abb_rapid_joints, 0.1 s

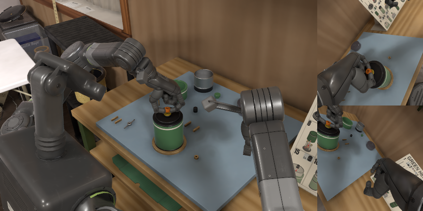R joints 135 70 -84 111 -76 84 -162, 449 -280 186, -1 0 -100, 88 47 -1, 16, tips 17 25 106, 17 69 108, 6 44 74, -10 40 66, -21 39 59. L joints 117 28 -70 112 87 -87 57, 438 2 142, -10 -4 -99, -85 52 7, 3, tips 18 -33 106, 19 -59 107, 7 -45 63, -10 -43 56, -22 -42 51. Torso joints 149. Base. Camera -84 -587 745, 52 62 -59, 74 -67 -6
T_ROB_R: MoveAbsJ [135.2,70.3,-83.9,111.4,-75.5,84.3,-162.1], vmax, fine, tool0;
T_ROB_R: g_MoveTo 16.1;
T_ROB_R: Set_thumb [17.0,25.1,106.4];
T_ROB_R: Set_index [17.1,68.8,107.5];
T_ROB_R: Set_middle [6.3,43.7,73.9];
T_ROB_R: Set_ring [-10.1,40.0,66.2];
T_ROB_R: Set_little [-21.3,38.6,59.1];
T_ROB_L: MoveAbsJ [116.8,28.2,-69.7,112.3,87.4,-87.1,57.3], vmax, fine, tool0;
T_ROB_L: g_MoveTo 3.5;
T_ROB_L: Set_thumb [18.0,-33.3,105.7];
T_ROB_L: Set_index [19.1,-58.7,106.7];
T_ROB_L: Set_middle [6.5,-44.7,63.2];
T_ROB_L: Set_ring [-9.8,-42.8,56.5];
T_ROB_L: Set_little [-21.7,-42.0,51.4];
Set_torso [149.2];
Set_base [0.0,0.0,0.0];

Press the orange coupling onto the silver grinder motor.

T_ROB_R: g_MoveTo 16.3;
T_ROB_R: Set_thumb [16.9,25.2,106.3];
T_ROB_R: Set_index [16.9,68.6,107.4];
T_ROB_R: Set_middle [6.3,43.7,74.1];
T_ROB_R: Set_ring [-10.1,40.0,66.3];
T_ROB_R: Set_little [-20.9,38.7,59.2];
T_ROB_L: MoveAbsJ [116.5,28.5,-69.9,112.7,87.1,-87.0,57.4], vmax, fine, tool0;
T_ROB_L: g_MoveTo 0.0;
T_ROB_L: Set_thumb [18.0,-43.2,101.6];
T_ROB_L: Set_index [20.6,-48.2,101.9];
T_ROB_L: Set_middle [6.5,-44.9,63.5];
T_ROB_L: Set_ring [-9.9,-42.7,56.7];
T_ROB_L: Set_little [-21.4,-42.1,51.4];
Set_base [0.2,-0.1,0.0];
